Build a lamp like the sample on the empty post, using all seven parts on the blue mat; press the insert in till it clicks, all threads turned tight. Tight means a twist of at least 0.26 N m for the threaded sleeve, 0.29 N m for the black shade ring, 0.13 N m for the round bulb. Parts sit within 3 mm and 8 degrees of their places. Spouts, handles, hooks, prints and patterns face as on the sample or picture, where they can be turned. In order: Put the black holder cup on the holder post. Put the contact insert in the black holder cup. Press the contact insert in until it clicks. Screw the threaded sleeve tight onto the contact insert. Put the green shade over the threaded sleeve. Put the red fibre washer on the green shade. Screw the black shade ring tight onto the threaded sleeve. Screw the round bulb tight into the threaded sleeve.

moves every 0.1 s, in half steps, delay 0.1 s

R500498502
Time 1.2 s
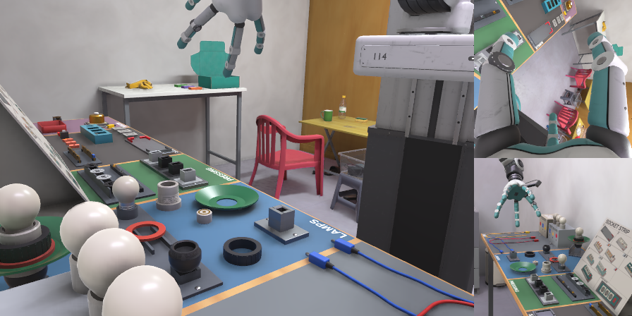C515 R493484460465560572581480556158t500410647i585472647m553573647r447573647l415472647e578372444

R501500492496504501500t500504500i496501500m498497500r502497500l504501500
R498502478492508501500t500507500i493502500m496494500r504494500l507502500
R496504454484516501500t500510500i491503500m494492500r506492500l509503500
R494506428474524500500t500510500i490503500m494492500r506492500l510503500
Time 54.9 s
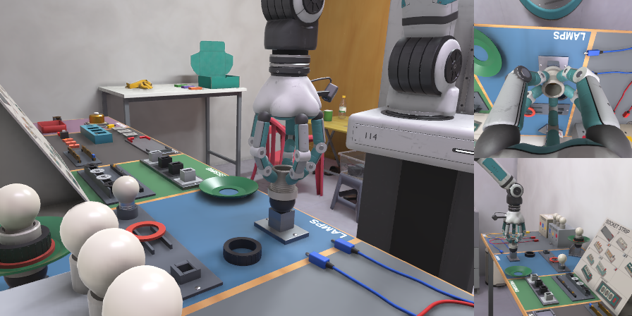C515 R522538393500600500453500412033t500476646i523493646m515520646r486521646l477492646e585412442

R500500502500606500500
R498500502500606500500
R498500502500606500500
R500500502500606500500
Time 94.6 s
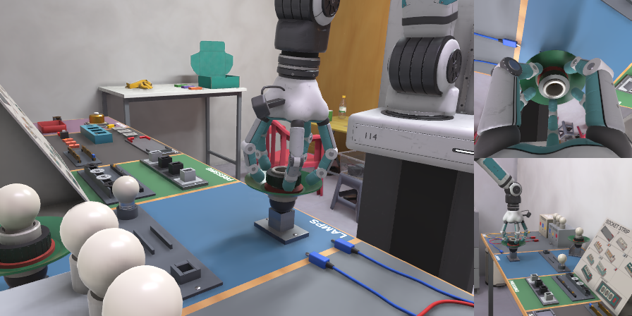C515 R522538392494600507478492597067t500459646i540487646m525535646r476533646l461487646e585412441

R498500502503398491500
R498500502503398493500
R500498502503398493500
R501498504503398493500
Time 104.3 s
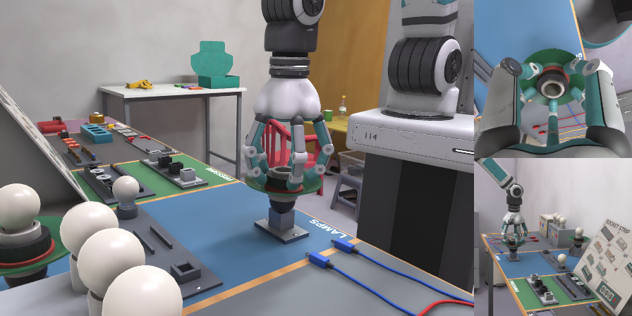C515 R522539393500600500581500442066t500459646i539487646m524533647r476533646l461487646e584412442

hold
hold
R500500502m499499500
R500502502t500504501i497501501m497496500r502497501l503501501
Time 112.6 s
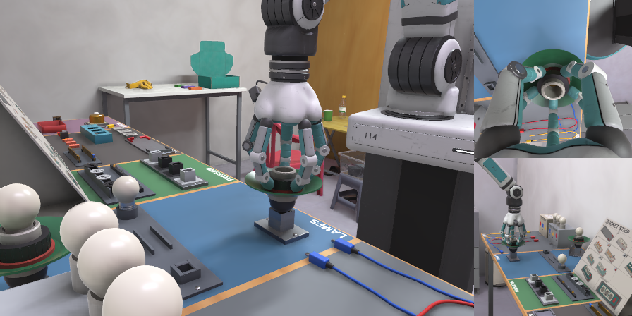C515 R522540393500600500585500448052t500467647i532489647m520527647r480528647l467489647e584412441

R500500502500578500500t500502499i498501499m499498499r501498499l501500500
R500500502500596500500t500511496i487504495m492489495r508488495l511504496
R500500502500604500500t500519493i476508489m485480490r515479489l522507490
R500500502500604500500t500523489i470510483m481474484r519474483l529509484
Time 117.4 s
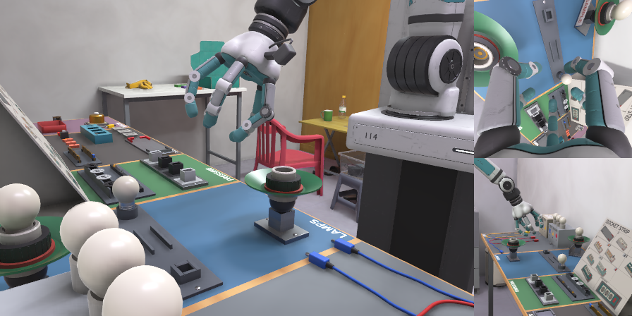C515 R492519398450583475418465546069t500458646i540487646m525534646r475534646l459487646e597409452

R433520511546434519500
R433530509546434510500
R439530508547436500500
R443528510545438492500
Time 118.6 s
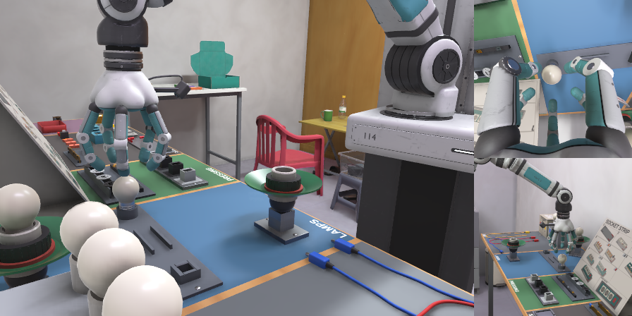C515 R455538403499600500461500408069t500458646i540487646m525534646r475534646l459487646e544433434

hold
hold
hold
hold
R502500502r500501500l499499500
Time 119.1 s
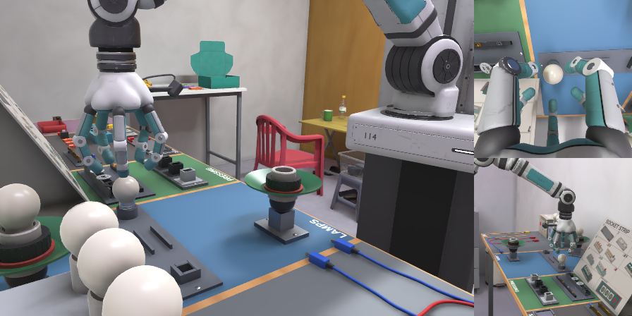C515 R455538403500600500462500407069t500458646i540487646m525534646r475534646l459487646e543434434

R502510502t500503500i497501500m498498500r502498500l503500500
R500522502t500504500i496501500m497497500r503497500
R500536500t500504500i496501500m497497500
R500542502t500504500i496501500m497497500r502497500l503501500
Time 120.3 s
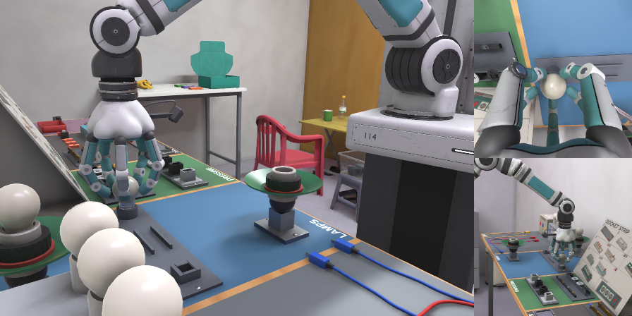C515 R455549403500600500462500407044t500471646i528491646m517525646r482525646l468489646e540437433

Rt500504500i496501500m498496500r502497500l503501500
Rt500499500i500499500m501500500r502497500l503501501
Rr499501500l503501501
Rl503501501
R502496502i500501500r499501500l505502500
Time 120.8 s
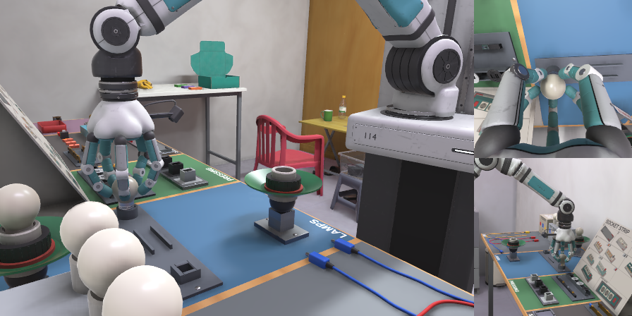C515 R455549403500600500462500407044t500470647i528490647m518524647r482524647l471490647e540437433

R502482502l505502500
R506466501500496502500t500501500i498501500m499499500r501499500l502501499
R526446498496478515500t500506498i491503496m494493497r505493497l508503496
R550436494493456530500t500510496i484505493m490487493r509488494l514505492
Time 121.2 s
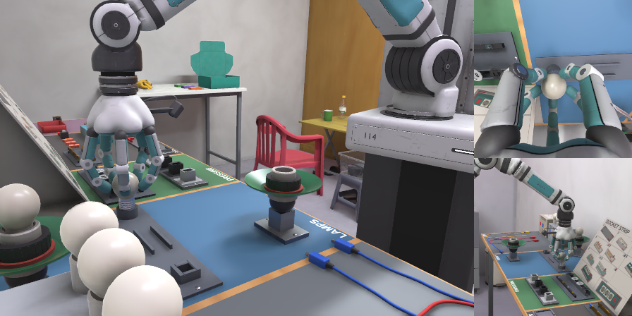C515 R456545403498600500465499406045t500471646i529491647m518525647r482525646l473491647e545432434

R572438492495438539500t500512495i481506491m488484491r511486492l518506491
R582450490497426543500t500511495
R587454489503420544500i483505492
R592452490508416547500r509487493
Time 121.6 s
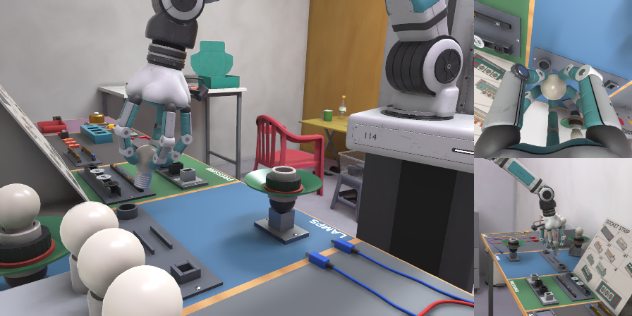C515 R470533401472595489514493401040t500473646i526492646m517523646r483523645l475492646e570416441

R596450490517412542500
R596450490526412532500
R593450488535410514500
R591450487542410497500
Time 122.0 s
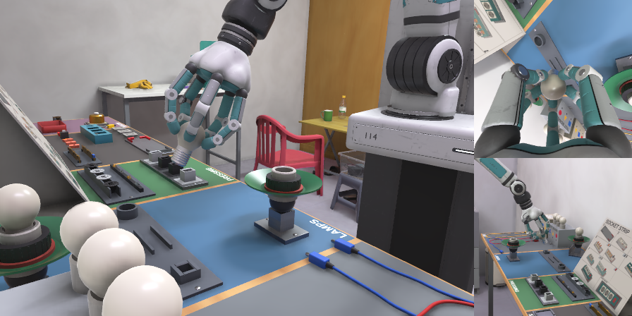C515 R490522398457588478570517430040t500473646i526492646m517523646r483523645l475492646e594410451

R587456485546410482500
R585464486544410474500
R581486486540412471500
R577510487535416470500
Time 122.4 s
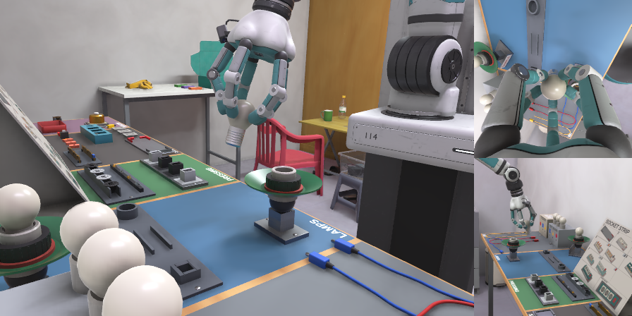C515 R509514395480597487598520495040t500473646i526492646m517523646r483523645l475492646e599409453

R561522490526432473500
R539520493517454479500
R520510497508476488500
hold
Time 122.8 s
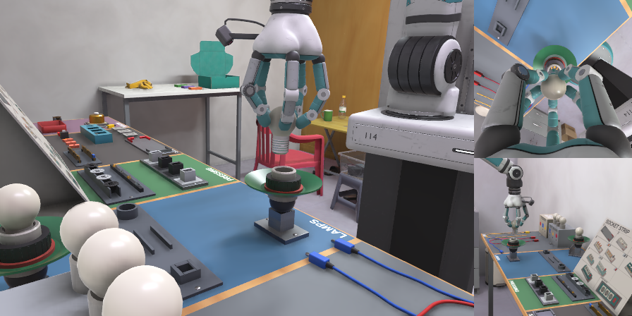C515 R521518393499600499592501540040t500473646i526492646m517523646r483523645l475492646e594410449

R503500504
hold
hold
hold
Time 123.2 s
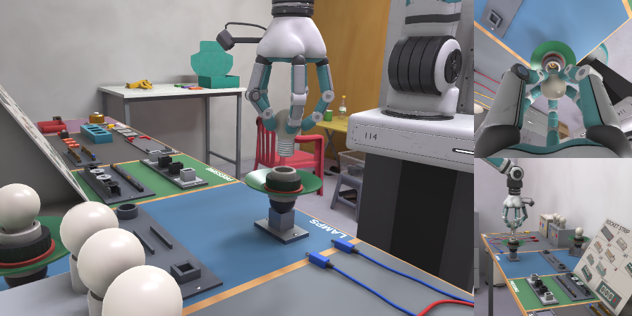C515 R522518393500600500591500541040t500473646i526492646m517523646r483522645l475492646e594410449

R498514500
R498526500
R498528500
R498520502
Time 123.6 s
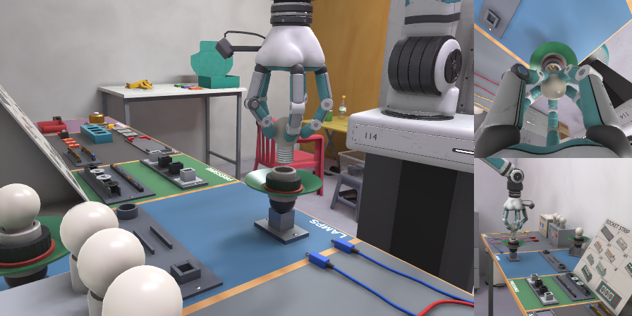C515 R521522393500600500591500541040t500473646i526492646m517523646r483522645l475492646e592410447

R500520502
R500520502
R500522502
R500522502500504500500
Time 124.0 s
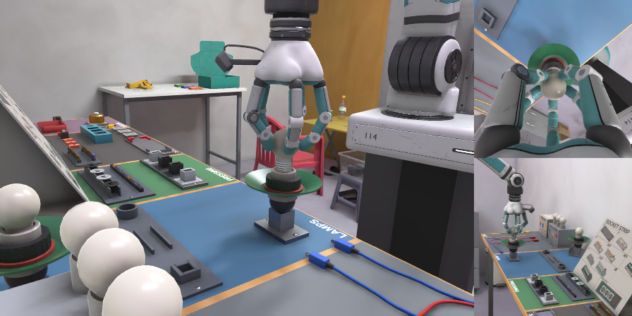C515 R521527393500600500591500541040t500473646i526492646m517523646r483522645l475492646e590410446

R500514502500522500500
R500504502500546500500
R501502504500574500500
R499502504500594500500
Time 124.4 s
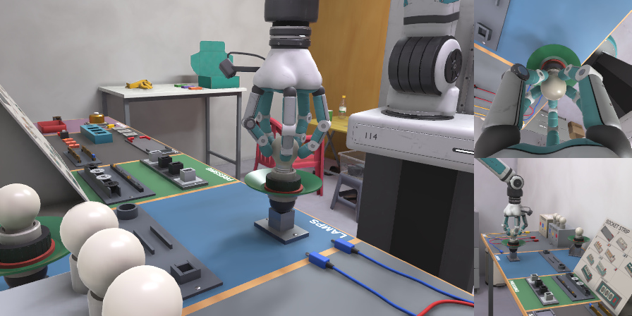C515 R521528393500600500599500510040t500473645i526492646m517523646r483523645l475492646e589411445

R499502504500604500500
R501502504500606500500
R501502504500606500500
R500502502500606500500
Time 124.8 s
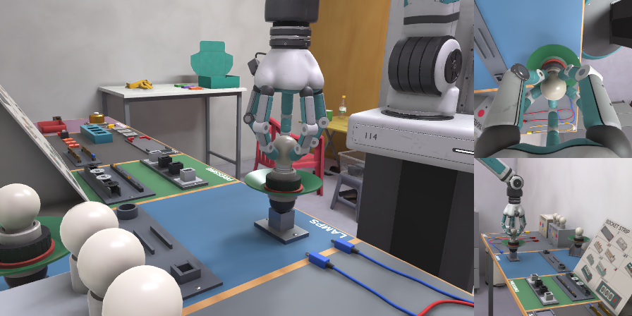C515 R521529393499600500579500439040t500473645i526492646m517523646r483523645l475492646e589411446

R500502502500606500500m489486492r510488493l518504491
R502502502500604500500
R503502504500604500500
R501502504500606500500
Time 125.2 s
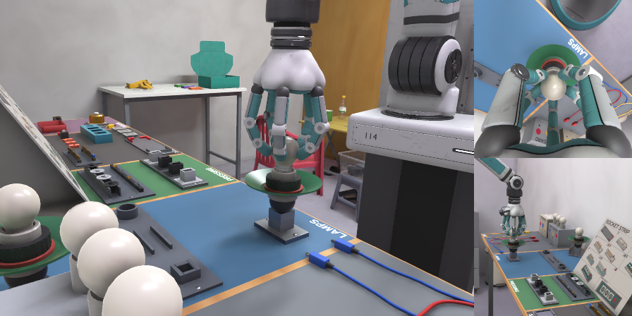C515 R522529393499600500515500401040t500473645i526492646m517523646r483523645l475492646e589411445

R500502502500606498500
R502502502500606498500
R502502502500606500500
R502502502500606500500
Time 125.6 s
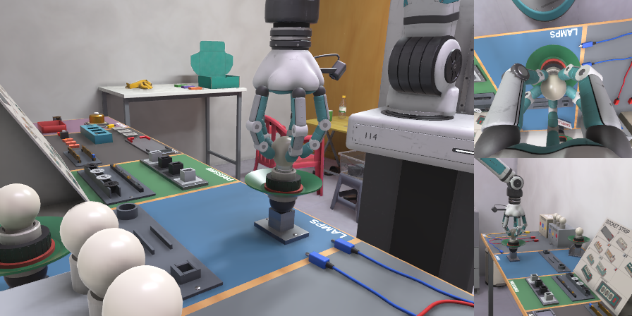C515 R522529393500600500441500419040t500473645i526492646m517523646r483523645l475492646e589411445

R502502502500606500500
R500502500500606500500
R500502500500604500500
R502502500500604500500
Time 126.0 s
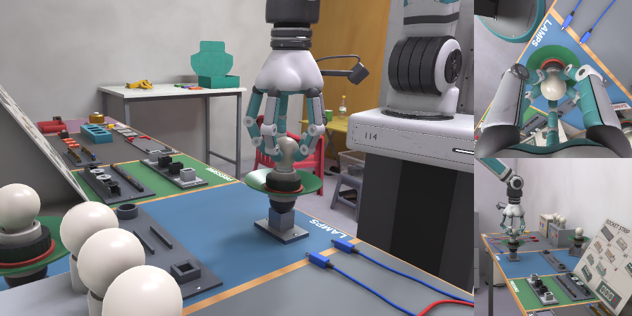C515 R522529393500600500402500483040t500473645i526492646m517523646r483523645l475492646e589411445

R500502500500606500500
R500502500500606500500
R500502500500606500500
R500502500500606500500
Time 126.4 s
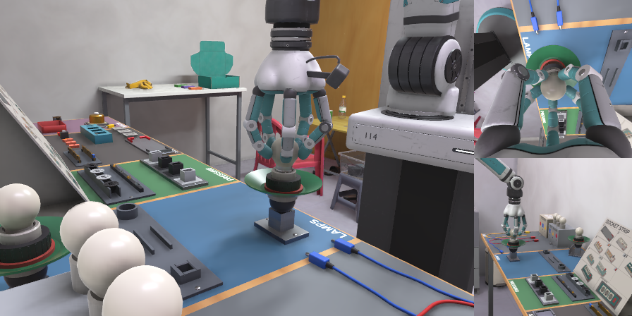C515 R522529393500600500417500556040t500473645i526492646m517523646r483523645l475492646e589411445

R500502500500606500500
R500502502500606500500
R498502502500606500500
R498502502500606500500
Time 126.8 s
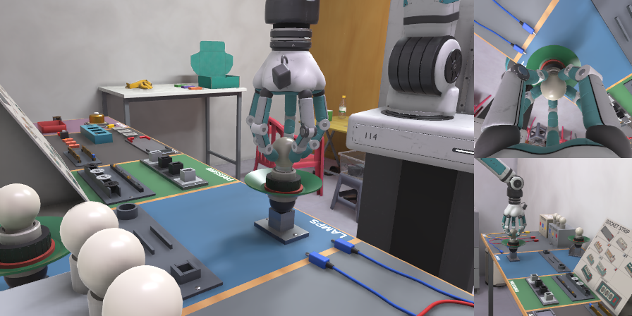C515 R522529393501600500480500598040t500473645i526492646m517523646r483523645l475492646e589411445

R498502500500604500500
R498502502500602500500
R498502502500590500500
R500502502500570500500
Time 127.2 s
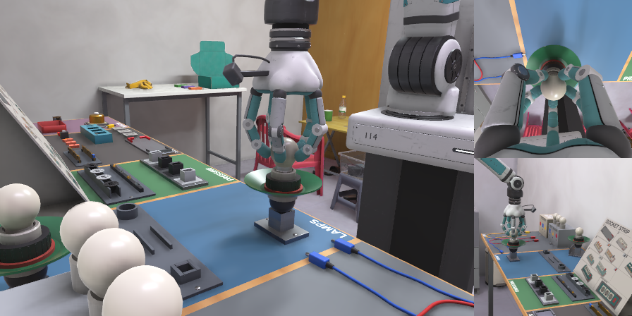C515 R521529393500600500550500587040t500473645i526492646m517523646r483523645l475492646e589411445

R500502502500540500500
hold
hold
hold
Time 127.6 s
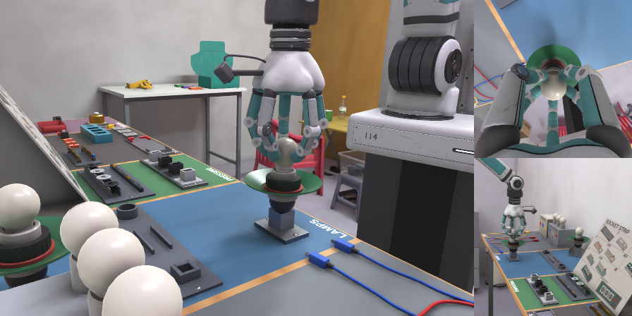C515 R522529393500600500564500577043t500472646i528491646m518524646r483523646l473491647e589411445

R500500502t500505498i492503497m494493497r505493497l509503496
R500498502t500499500i499500500m500499500r500499500l501500500
Ri501500500m500501500r500501500l499500500
R498496502m500501500r500501500
R498494502t500499500m500501500r500501500
R500494502500496500500i501500500l500500499
R500496502500478500500t500495500i505498500m503503500r497504500l496498500
R500496502500454500500t500494500i506497500m504505500r496505500l493497500
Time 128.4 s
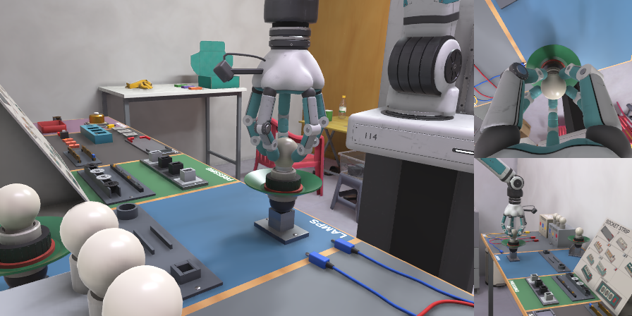C515 R521529393500600500562500579045t500471646i529491647m518525647r482525646l472491646e589411445

R500498502500426500500i505498500m503504500
R500498502500406500500m501502500r498502500l496499500
R501500504500398500500t500499501r500500501
R501500504500396500500
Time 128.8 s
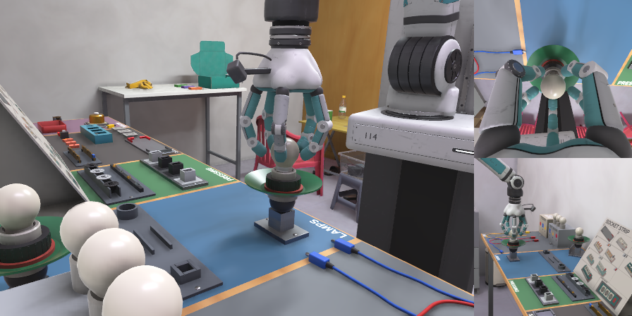C515 R521528393500600500499500600056t500465646i534489647m521529647r479529646l466489646e589411445

R503500504500396500500
R502498502500398500500
R500498502500398500500
R498498502500396500500
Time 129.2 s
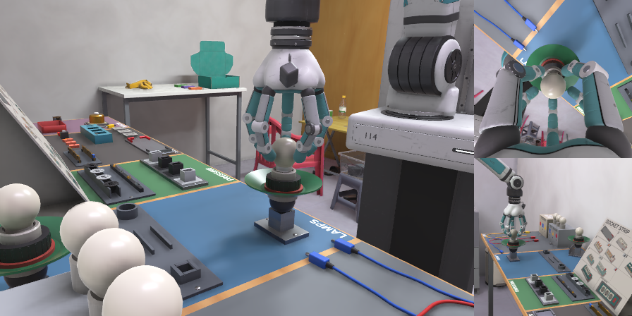C515 R522528393500600500438500578056t500465647i534489647m521529647r479529647l466489646e589411445

R500498502500396498500
R500498502500396498500
R500500502500396500500
R500500502500396500500
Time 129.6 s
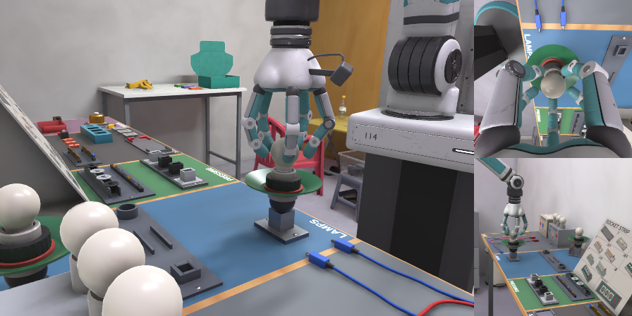C515 R522528393500600500401500513055t500465647i534489647m521529647r479529647l466489646e589411445

R500498502500396500500
R500498502500396500500
R500500502500396500500
R500500502500396500500
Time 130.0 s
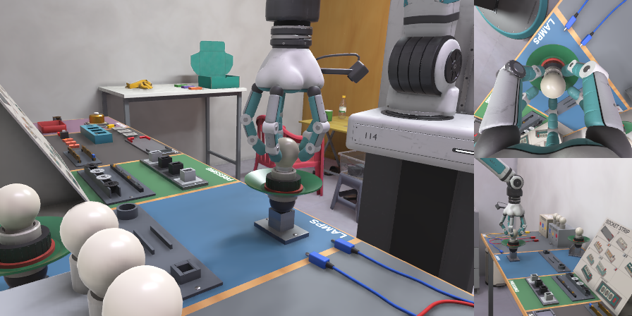C515 R522528393500600501420500440055t500465647i534489647m521529647r479529647l466489646e589411445

R500498502500396500500
R500498502500396500500
R500498502500396500500
R500500502500396500500
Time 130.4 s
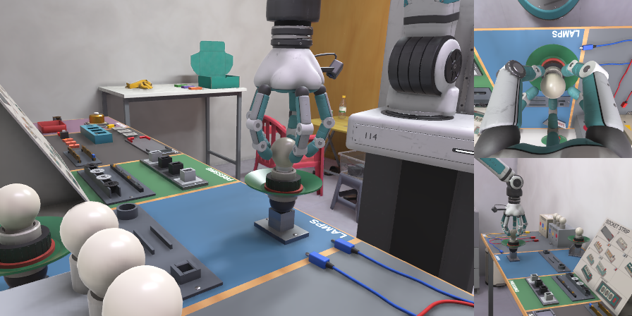C515 R522528393499600500494500400055t500465647i534489647m521529647r479529647l466489646e590411446

R498500502500396500500
R498500502500396500500
R500498502500396500500
R500498502500396500500
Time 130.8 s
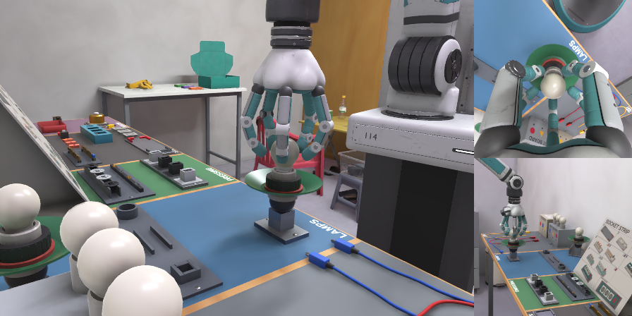C515 R522528393500600500557500418055t500465647i534489647m521529647r479529647l466489646e589411446

R500498502500396500500
R500498502500400500500
R500498502500414500500
R500498502500432500500
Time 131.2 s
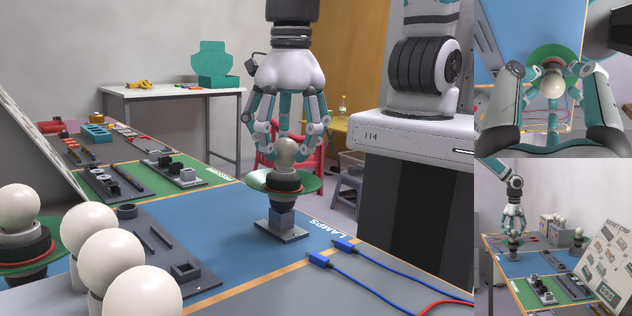C515 R522528393500600500598500479055t500465647i534489647m521529647r479529647l466489646e589411446

R500500502500462500500
R500500502500486500500
hold
hold
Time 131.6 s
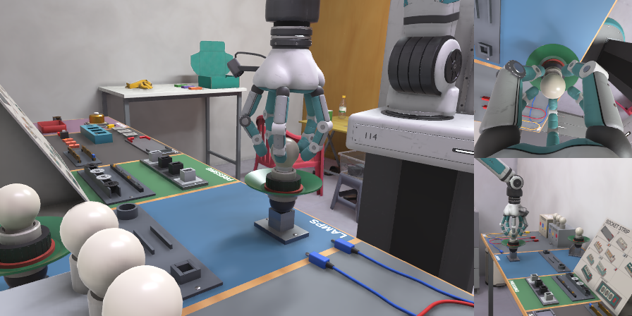C515 R522528393500600500600500503055t500465647i534489647m521529647r479529647l466489646e589411445

Rt500502500i499500500m499499500r502498500l501500500
R500500502t500506500i495501500m497496500r504495500l504501500
hold
R500500502t500506500i495502500m497496500r504495500l504502500
R500500502t500506500i495502500m497496500r504495500l504502500
